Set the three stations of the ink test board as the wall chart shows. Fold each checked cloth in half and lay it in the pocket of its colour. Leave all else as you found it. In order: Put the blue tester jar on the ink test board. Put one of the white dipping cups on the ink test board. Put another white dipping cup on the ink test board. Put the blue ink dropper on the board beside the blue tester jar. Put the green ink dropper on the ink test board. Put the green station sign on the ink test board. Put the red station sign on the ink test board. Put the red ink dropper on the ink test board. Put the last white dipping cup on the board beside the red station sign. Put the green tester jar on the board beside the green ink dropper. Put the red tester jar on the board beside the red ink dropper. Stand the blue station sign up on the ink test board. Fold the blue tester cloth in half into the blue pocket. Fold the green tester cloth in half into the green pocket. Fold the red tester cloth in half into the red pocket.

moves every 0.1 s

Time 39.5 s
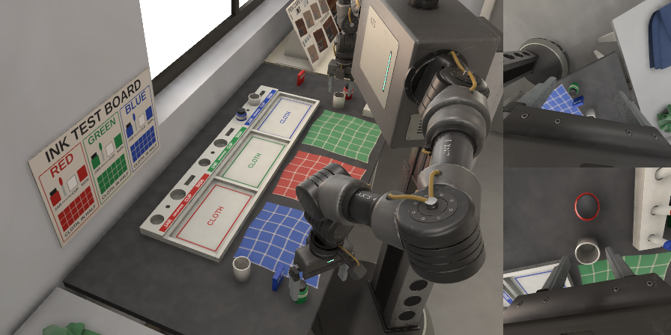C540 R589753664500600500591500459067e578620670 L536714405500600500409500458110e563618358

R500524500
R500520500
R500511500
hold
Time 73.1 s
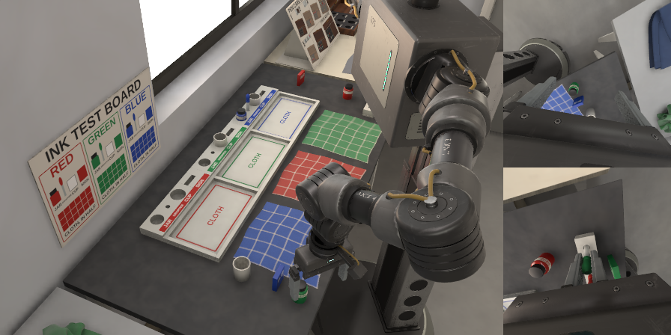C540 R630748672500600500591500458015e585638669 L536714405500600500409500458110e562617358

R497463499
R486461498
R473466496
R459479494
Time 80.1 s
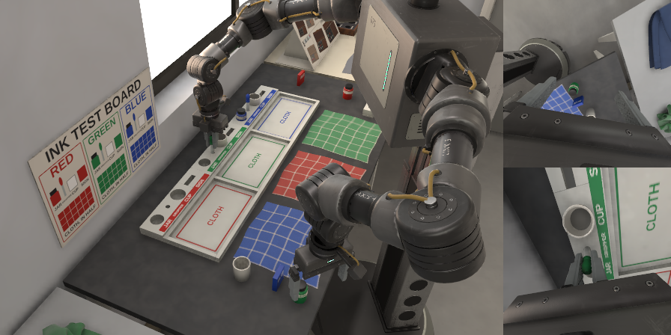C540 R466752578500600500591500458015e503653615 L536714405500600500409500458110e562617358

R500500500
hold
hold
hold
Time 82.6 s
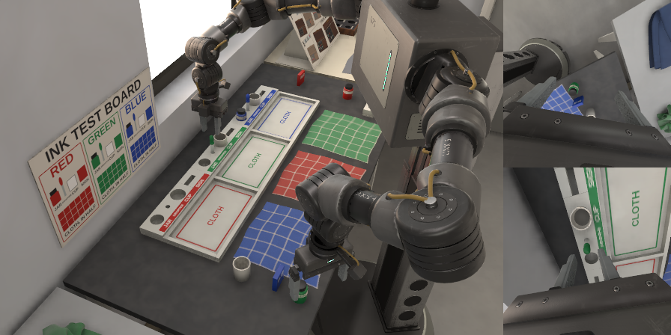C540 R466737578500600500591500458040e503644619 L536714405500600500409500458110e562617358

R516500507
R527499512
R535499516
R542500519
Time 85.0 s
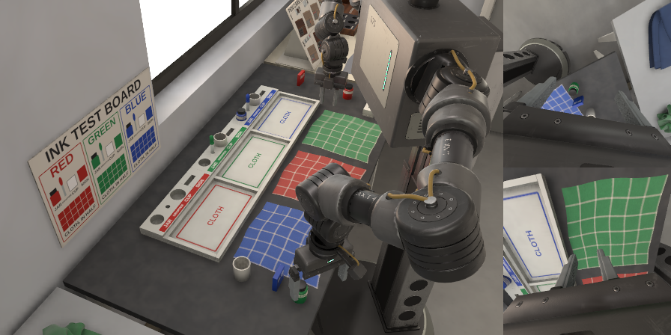C540 R573737623501600501594500465037e577623670 L536714405500600500409500458110e562617358

R549501515e522482501
R550501515499499500500e508489499
R550501515500498501500e499499500
R549500515e493509500 Le500500501
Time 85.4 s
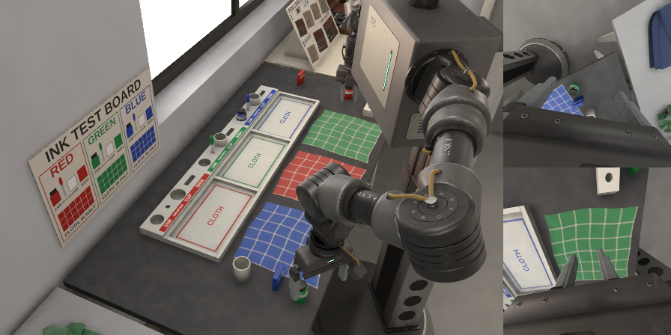C540 R593737628501600500594499467037e581618670 L536714405500600500409500458110e562617358

R549500516e493518500
R549500516500499500500e494525499
R549501516
R551501517500498500500
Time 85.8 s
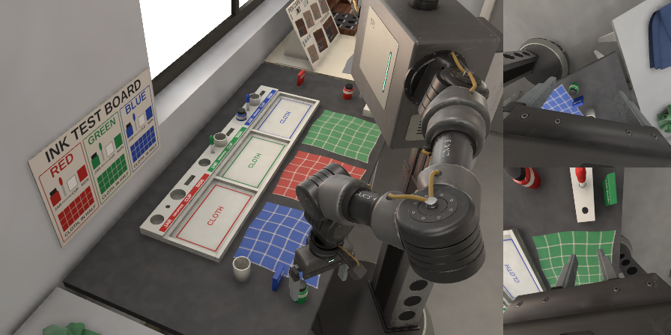C540 R612737634501600500595499468037e579626670 L536714405500600500409500458110e563618358

R551500519e514527497
R545500523e516520497
R543500528e516514498
R533506529
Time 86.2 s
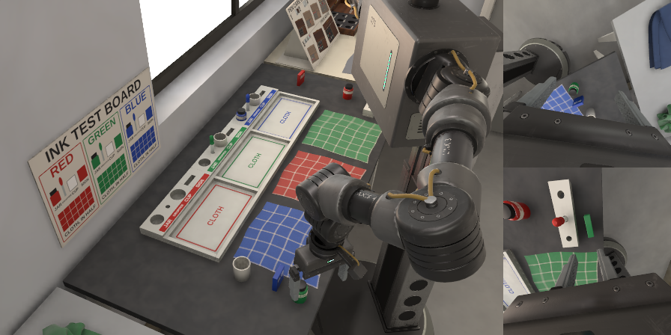C540 R630738644500600499595500469037e585634669 L536714405500600500409500458110e562617358

R523513526
R513519518501500500500
R506520509
R502515503
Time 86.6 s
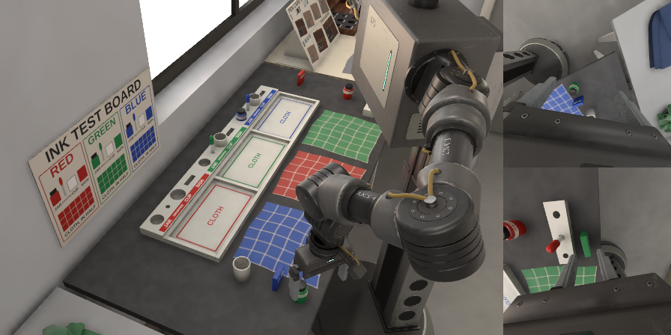C540 R635745650500600500595500469037e588640668 L536714405500600500409500458110e562617358

R500509501
R500505500
hold
hold
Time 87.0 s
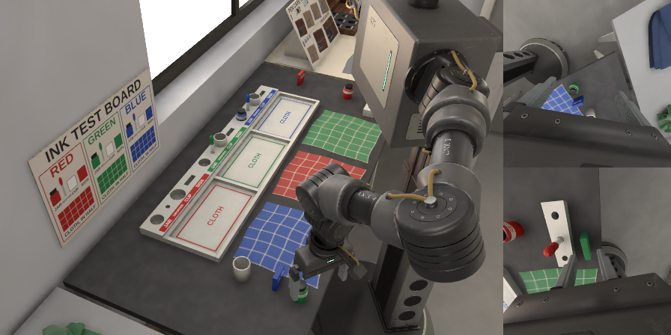C540 R635746650500600500595500469037e588642668 L536714405500600500409500458110e562617358

hold
R499507500
R499514500500499500500
R499522500
R499524501500499500500
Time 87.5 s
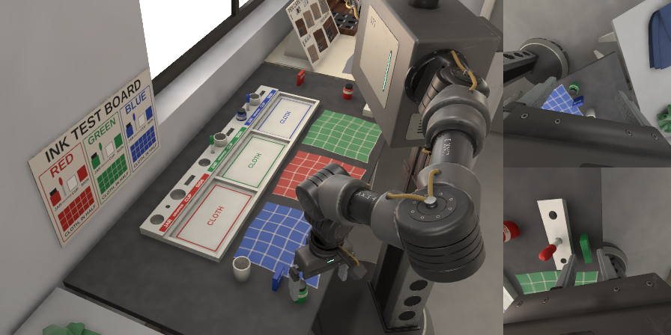C540 R635751650500600500595500470037e589645667 L536714405500600500409500458110e562617358

R499524500
R500520500
R500512500
hold
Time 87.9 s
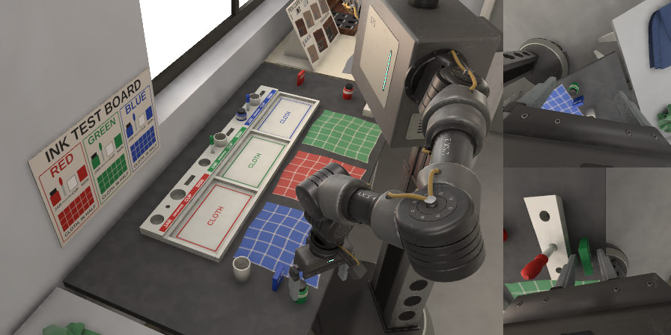C540 R635759650500600500596500470037e590650666 L536714405500600500409500458110e562617358

hold
hold
R500500500500500500496
hold
hold
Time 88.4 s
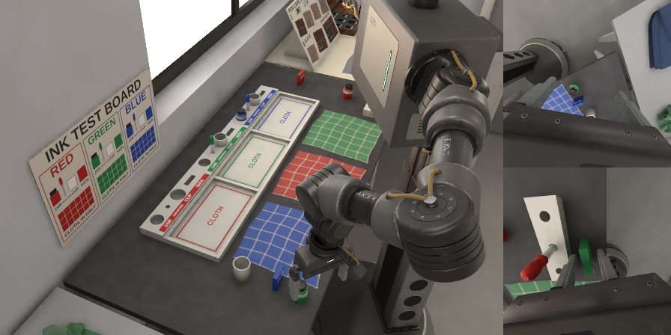C540 R635759650500600500596500470037e590650666 L536714405500600500409500458110e562617358

hold
R500499500500500500496
hold
R500500500500500500496
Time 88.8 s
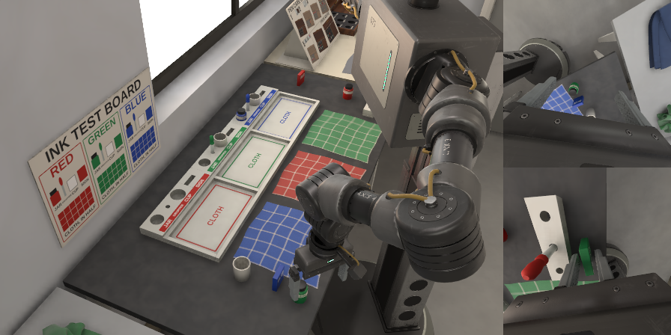C540 R634759650500600500596500470025e590650666 L536714405500600500409500458110e562617358

hold
R500500500500500500496
hold
R500500500500500500496
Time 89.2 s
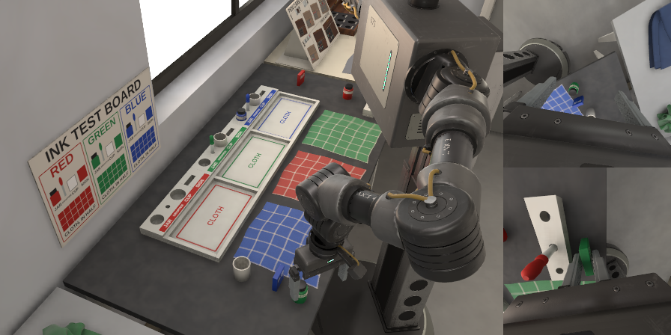C540 R634759650500600500596500470017e590650666 L536714405500600500409500458110e562617358

hold
R500500500500500500496
hold
R500500500500500500496
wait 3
R500492500
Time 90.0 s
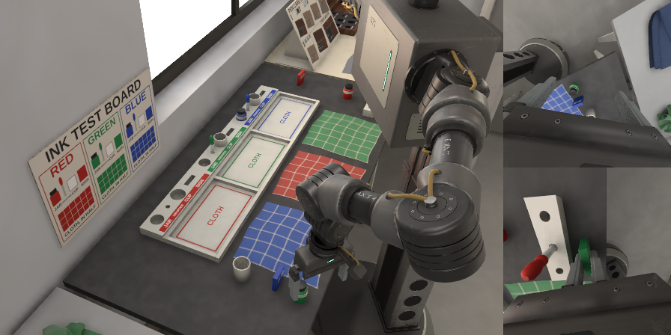C540 R634759650500600500595500470014e590650666 L536714405500600500409500458110e562617358

R500482500
R500471500
R498464498
R486465491
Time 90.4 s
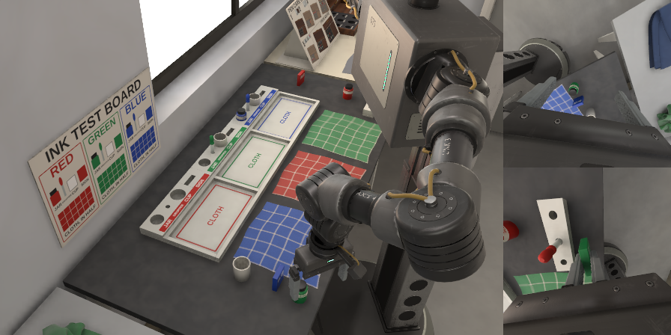C540 R634749650500600500596500470014e589643668 L536714405500600500409500458110e562617358

R473470484
R461483477
R457492475
R454499474
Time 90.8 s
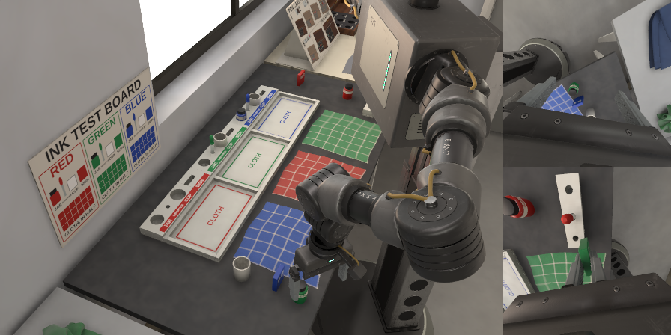C540 R623741644500600500595500470014e582632670 L536714405500600500409500458110e562617358

R454500476499501500500
R452500478
R452500480500502500500
R451500482
